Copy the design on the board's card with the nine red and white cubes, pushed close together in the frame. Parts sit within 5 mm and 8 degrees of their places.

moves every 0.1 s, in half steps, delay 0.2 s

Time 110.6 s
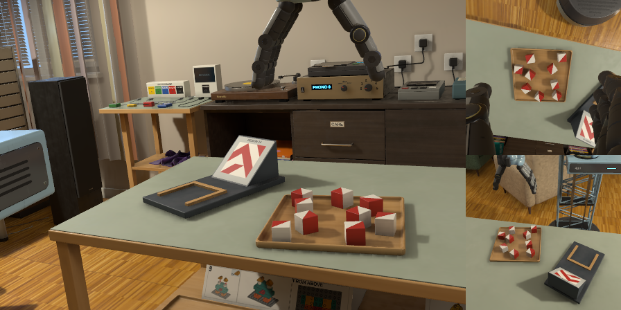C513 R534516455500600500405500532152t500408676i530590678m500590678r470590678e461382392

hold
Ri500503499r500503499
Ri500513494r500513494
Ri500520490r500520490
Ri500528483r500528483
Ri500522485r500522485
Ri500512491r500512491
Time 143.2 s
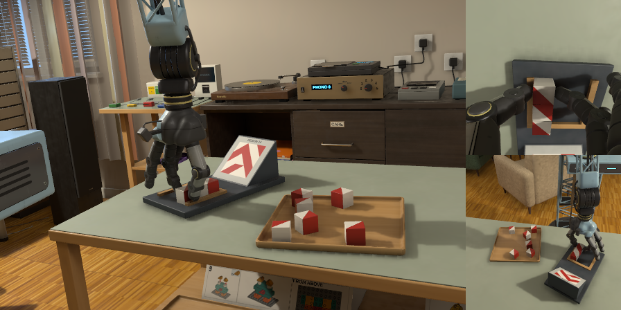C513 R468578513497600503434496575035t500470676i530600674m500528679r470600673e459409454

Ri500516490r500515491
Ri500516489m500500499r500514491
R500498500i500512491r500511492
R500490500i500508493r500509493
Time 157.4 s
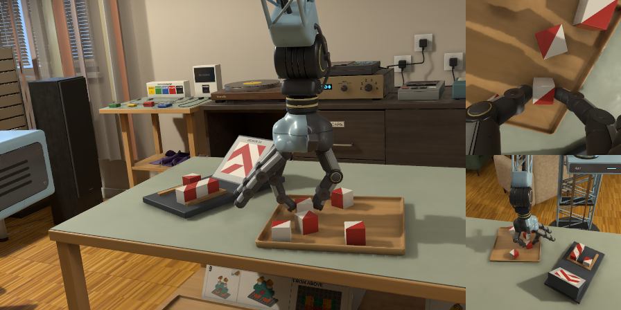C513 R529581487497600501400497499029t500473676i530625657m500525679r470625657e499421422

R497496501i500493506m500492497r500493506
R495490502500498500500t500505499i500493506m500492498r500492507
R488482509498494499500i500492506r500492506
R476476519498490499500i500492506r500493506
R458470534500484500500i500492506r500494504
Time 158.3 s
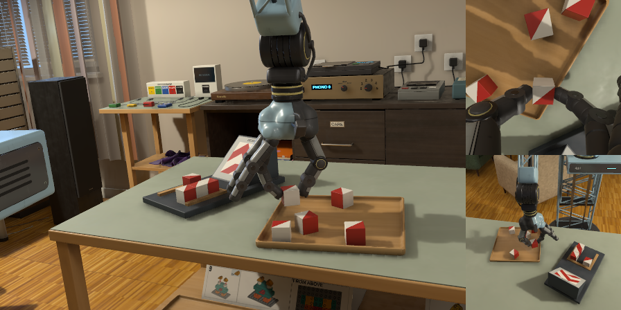C513 R520574494497600500401497487028t500473676i530609669m500524678r470610669e493416425

R417472566499470502500
R415476565500470500500i500496502r500498501
R415478565500470500500
R415482565500468500500
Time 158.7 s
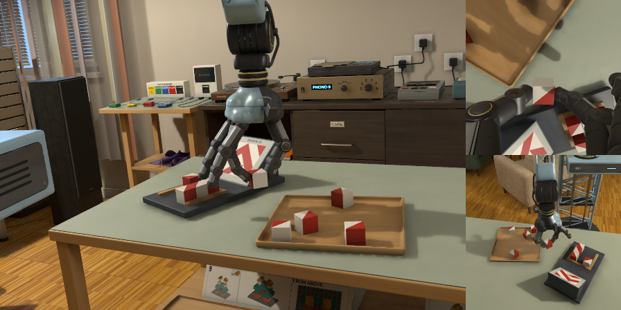C513 R504568507497600499406497467028t500473676i530601673m500524678r470607671e487414432

R416486568500468500500t500505499r500497501
R419492562500470500500
R424498558500472500500r500497501
R437510547499478502500r500497501
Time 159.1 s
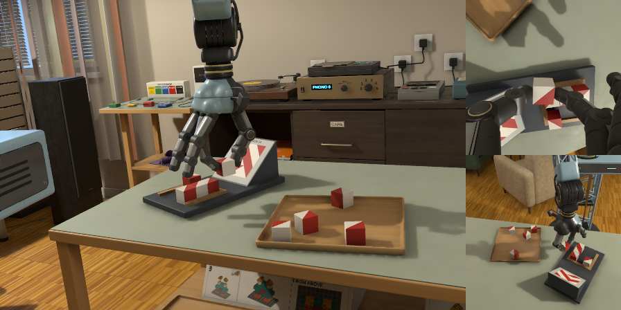C513 R487565520498600498415497447028t500473676i530600674m500524678r470603672e481414440

R454520536500484500500
R474520522502490501500
R486516508
R496508503
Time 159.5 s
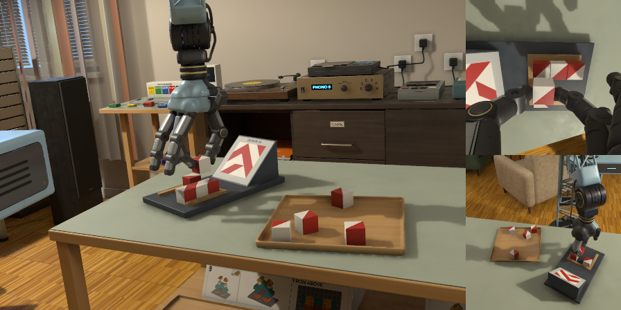C513 R475567529498600497424497435028t500473676i530600674m500524678r470599674e479418448

hold
hold
R501500498
hold
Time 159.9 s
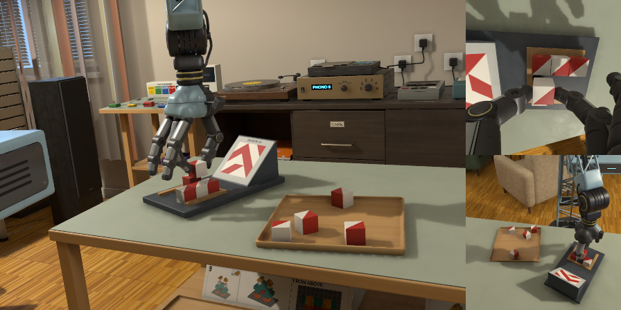C513 R474569529497600498425497434028t500473676i530600674m500524678r470599674e479419448

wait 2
R500500500
R500502500
R500504500500498500500
R500506500
